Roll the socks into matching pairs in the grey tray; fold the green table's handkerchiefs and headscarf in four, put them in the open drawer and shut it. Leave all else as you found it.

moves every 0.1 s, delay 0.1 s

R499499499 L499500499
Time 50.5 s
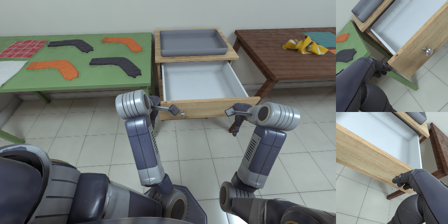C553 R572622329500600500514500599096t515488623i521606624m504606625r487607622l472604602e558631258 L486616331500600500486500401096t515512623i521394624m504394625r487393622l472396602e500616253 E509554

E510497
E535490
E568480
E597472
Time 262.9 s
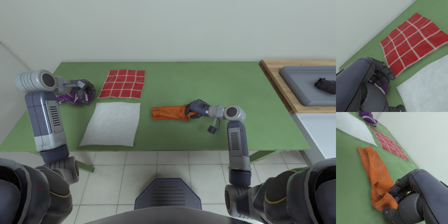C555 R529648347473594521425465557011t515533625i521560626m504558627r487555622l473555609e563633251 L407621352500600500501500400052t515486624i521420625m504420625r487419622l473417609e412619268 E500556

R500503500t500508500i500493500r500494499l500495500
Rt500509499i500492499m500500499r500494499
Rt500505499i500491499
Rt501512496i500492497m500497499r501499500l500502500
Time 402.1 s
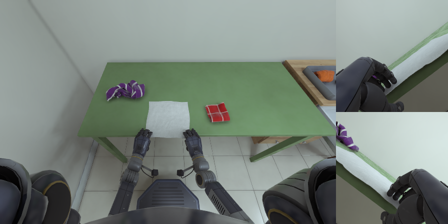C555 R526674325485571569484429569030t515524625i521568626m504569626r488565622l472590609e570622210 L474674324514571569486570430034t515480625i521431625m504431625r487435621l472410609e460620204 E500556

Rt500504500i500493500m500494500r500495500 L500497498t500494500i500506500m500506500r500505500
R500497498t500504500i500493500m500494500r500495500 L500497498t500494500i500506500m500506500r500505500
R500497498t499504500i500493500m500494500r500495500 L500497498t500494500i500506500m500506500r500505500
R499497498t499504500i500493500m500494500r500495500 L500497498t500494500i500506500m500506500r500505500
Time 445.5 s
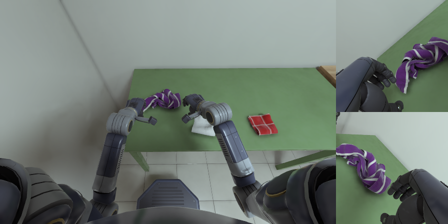C555 R527637348491597522465476590037t515520624i521573626m504573626r488574622l472575609e571631252 L468638345502596528495529404035t515478624i521428625m504428625r488428622l472426609e446633238 E500556

R531492491500494500500 L506509504507489501500t500499500i500501500m501500500r500503500
R533492491500494500500 L505511506507488501500t501492498i500505499m500502500
R534492491500494500500 L505513507508487501500t500498500i500502500m500503500
R534492491500493500500e516496496 L504514508509486501500t500494499i500504499m500502500
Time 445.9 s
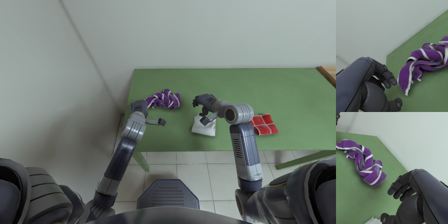C555 R540634345489597522457476587037t515520624i521573626m504573626r488574622l472575609e571631248 L470643348494593537510538408025t515473624i521433625m504431625r488433622l472432609e444633237 E500556

R532492491500494500500e520494497 L503515509509485501500t500502501i500499500m500501500
R528493492500495500500 L502515510509485502500
R522494493500496500500 L501515511509485503500t500503501
R512497496 L499515512509485503500
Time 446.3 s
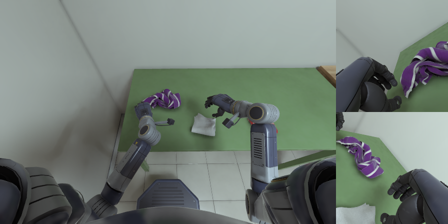C555 R554631342487597521449475583037t515520624i521573626m504573626r488574622l472575609e578629247 L471650352482587547528550418021t515471624i521435625m504434625r488434622l472432609e445633240 E500556

R503499498500499500500 L497516513508485504500
L497516513508485504500
L496516512507486504500
L496517511506488503500
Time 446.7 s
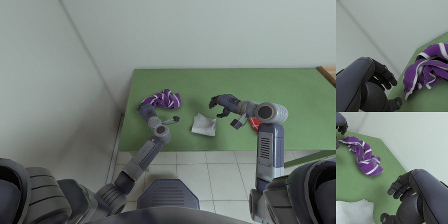C555 R557630341487597521447475581037t515520624i521573626m504573626r488574622l472575609e579629246 L470657359466579552542562434023t515472625i521435625m504434625r488434622l472432609e453633249 E500556

L495517511505491503500
L493516510503495502500
L492515508
R499499499 L494509504
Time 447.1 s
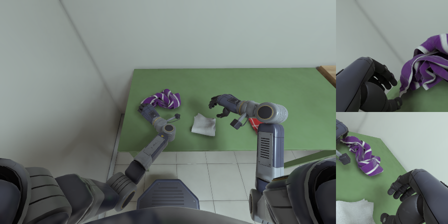C555 R557630341486597521447475581037t515520624i521573626m504573626r488574622l472575609e579629246 L467664364455573552547569445023t515472625i521435625m504434625r488434622l472432609e459631257 E500556

L497502500
hold
hold
L498500502
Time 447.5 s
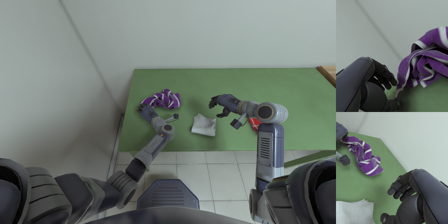C555 R557630341486597521447475581037t515520624i521573626m504573626r488574622l472575609e579629246 L466667365455573552548568445023t515472625i521435625m504434625r488434622l472432609e460631258 E500556

L495501505
L493500506
L493499506
L493499506
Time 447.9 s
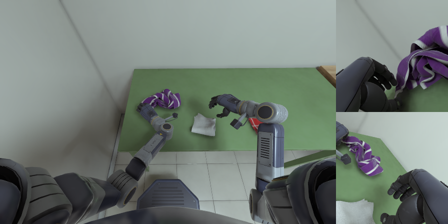C555 R557630341486597521447475581037t515520624i521573626m504573626r488574622l472575609e579629246 L464667367455573552548568445023t515472625i521435625m504434625r488434622l472432609e460631259 E500556

L493500506
L494500505
L495499504
L497499502
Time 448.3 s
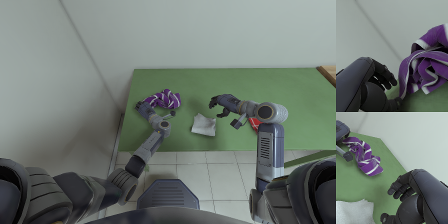C555 R557630341487597521447475581037t515520624i521573626m504573626r488574622l472575609e579629246 L461667370455573552548568445023t515472625i521435625m504434625r488434622l472432609e460631261 E500556

hold
hold
L500500498t500495500i500503501m500504501r500504500l500504500
L501501498t500494500r500505500l500505500
L501502498t500494500i500505500m500505500r500505500l500505500
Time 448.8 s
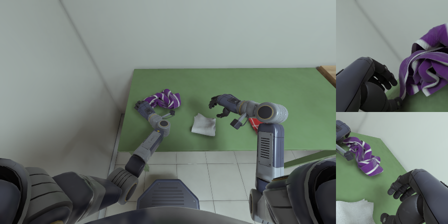C555 R557630341486597521447475581037t515520624i521573626m504573626r488574622l472575609e579629246 L461667371455573552548568445022t515471625i521435625m504434625r488434622l472433609e460631261 E500556

L500501498t500495500i500507500m500506500r500505500l500505500
L500501498t500495500i500506500m500506500r500505500l500504500
L501502498t500495500i500506500m500506500r500505500l500504500
L501502498t500495500i500507500m500506500r500505500l501505500
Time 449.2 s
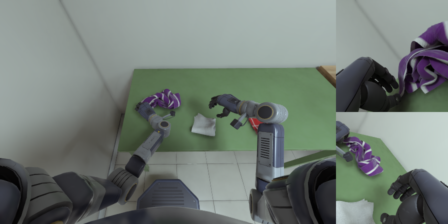C555 R557630341486597521447475581037t515520624i521573626m504573626r488574622l472575609e579629246 L461668370455573552548568445007t515464625i521442626m504442626r488441622l472439609e460631261 E500556

L500501498t500495500i500507500m500506500r500505500
Lt500494499i500508498m500506499r500506500l500505500
Lt500494499m500506499r500506500l500504500
Lr500506500l500504500
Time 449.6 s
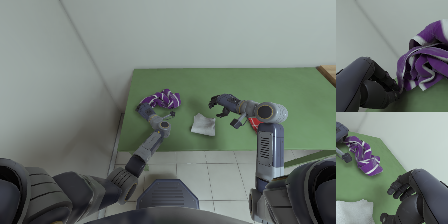C555 R557630341486597521447475581037t515520624i521573626m504573626r488574622l472575609e579629246 L462669370455573552548568445000t515459625i521448626m504449626r488448622l473444609e460631261 E500556

Lt500494500m500503500l500505500
Lt500494498m500501499
Lt502483493i499510496m501504497
Lt503470486i498518492m501509495
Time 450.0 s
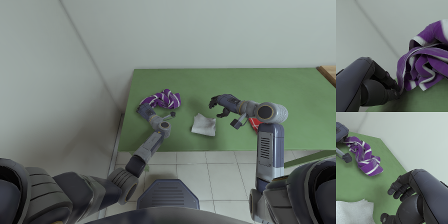C555 R557630341486597521447475581037t515520624i521573626m504573626r488574622l472575609e579629246 L462669370455573552548568445000t515458626i521449626m504452626r488453622l472450609e460631261 E500556

Lt505463482i497522490m501511495
Lt505465483
hold
hold
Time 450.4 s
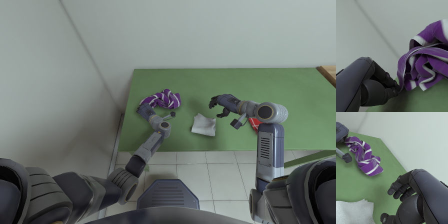C555 R557630341487597521447475581037t515520624i521573626m504573626r488574622l472575609e579629246 L462669370455573552548568445000t514453624i522449626m505452626r488453622l472451609e460631261 E500556

L501492500500501499500
L502485500499502499500m500510494
L502481500499503499500i496522489
L503479500499504499500
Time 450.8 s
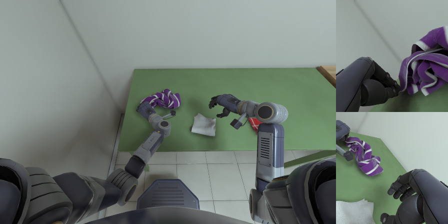C555 R557630341486597521447475581037t515520624i521573626m504573626r488574622l472575609e579629246 L462665370457574552547568444000t515453624i523449626m505453626r488453622l472451609e460631260 E500556

L504480501498506498500t505467483
L503483501498506498500
L501490500499503499500
Lt501505501i499501500m501497500r500496500l500496500
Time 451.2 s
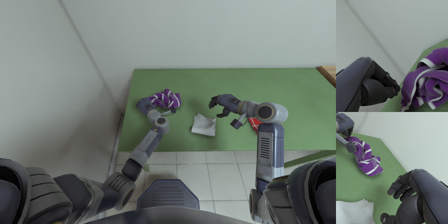C555 R557630341486597521447475581037t515520624i521573626m504573626r488574622l472575609e579629246 L464657371463576553544565438000t514452624i522449626m503453625r488453622l472451609e458632257 E500556

hold
Lt500505500i500501500m500497500
Lt500502499i500502499
Lt500501499i500503499
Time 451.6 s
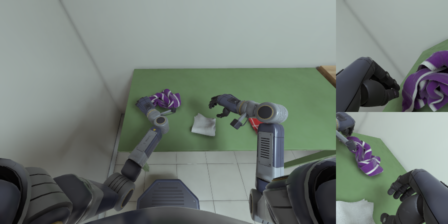C555 R557630341486597521447475581037t515520624i521573626m504573626r488574622l472575609e579629246 L464657371463576553544565438000t515456625i522447627m504451625r488450622l472447609e457632257 E500556

Lt500498499
Lm500501500
hold
hold
Lt501497499
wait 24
L499499499497498498500t501500500i501495502m500498500r500497500l500497501
L498498500495495496500t501512501i501486502m500489501r499489501l498489502
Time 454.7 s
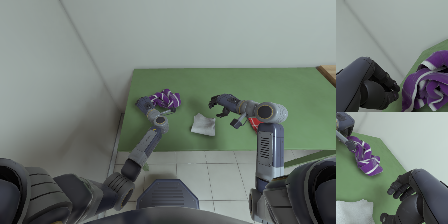C555 R557630341487597521447475581037t515520624i521573626m504573626r488574622l472575609e579629246 L464657371463576553544565438000t513458624i522450626m503450626r488450622l472447609e457632257 E500556

L498497501495492494500t501523500i501474501m499480501r500479501l498477501
L498498501494491493500t500527500i500477500m500472501r500477500l501476500
L498497501493491493500t500519499i499485499m501481499r501484499l501484499
L497498501492490493500i499492498m501490498r500491499l502491498
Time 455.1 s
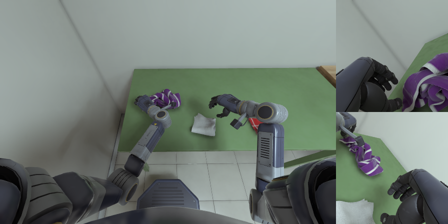C555 R557630341487597521447475581037t515520624i521573626m504573626r488574622l472575609e579629246 L464656371465583543556555438034t514478625i523427627m503430627r487430623l470426611e461630261 E500556

L497498501491489492500r500494499l501496499
L498498502491488491500t501501500i499498499
L497498502492488491500m500499500
L496499501492488491500e517487519
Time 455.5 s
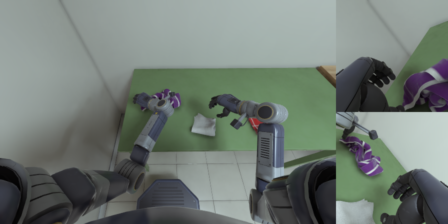C555 R557630341487597521447475581037t515520624i521573626m504573626r488574622l472575609e579629246 L463656371470592526572539443052t514487624i521420625m504420625r487420621l472417609e467627269 E500556

L496502501493488490500
L497504501495488490500
L496507501495487490500
L497510501495487490500
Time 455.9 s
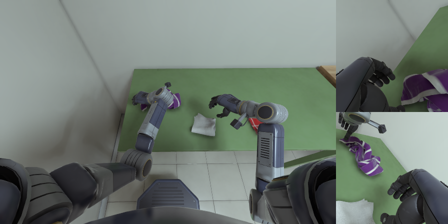C555 R557630341486597521447475581037t515520624i521573626m504573626r488574622l472575609e579629246 L462657371481598511586522454053t515487624i521420625m504420625r487419621l472417609e473621277 E500556

L497511501496489491500
L497511500496491492500
L498513500498495494500
L499514500499499497500
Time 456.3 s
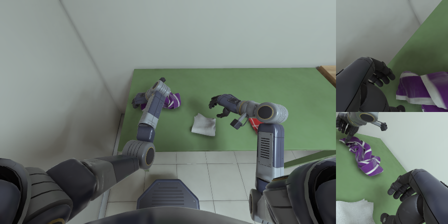C555 R557630341486597521447475581037t515520624i521573626m504573626r488574622l472575609e579629246 L462662372494600502595506469053t515487624i521420625m504420625r487419621l472417609e475616284 E500556

L498515498499500498500
L499513499
L499508499500500499500
hold
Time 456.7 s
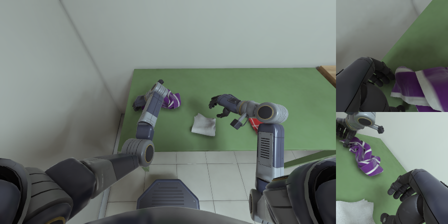C555 R557630341486597521447475581037t515520624i521573626m504573626r488574622l472575609e579629246 L462669372498600500596502471053t515487624i521420625m504420625r487419621l472417609e474616285 E500556

L499500499
hold
Lt500495500i500504500m500504500r500504500l500504500
Li500505500m500505500r500505500l500505500
L499500499t500495500i500505500r500505500
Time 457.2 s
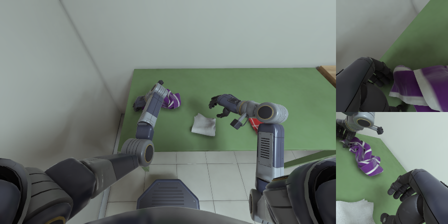C555 R557630341486597521447475581037t515520624i521573626m504573626r488574622l472575609e579629246 L462670372498600501596502471048t515485624i521422625m504422625r487421621l472419609e474616285 E500556

Lt500496500i500505500m500505500r500505500l500505500
Lt500496500i500505500m500505500r500505500l500505500
L499500500i500505500m500505500r500505500l500505500
Lt500496500i500505500m500505500r500505500l500505500
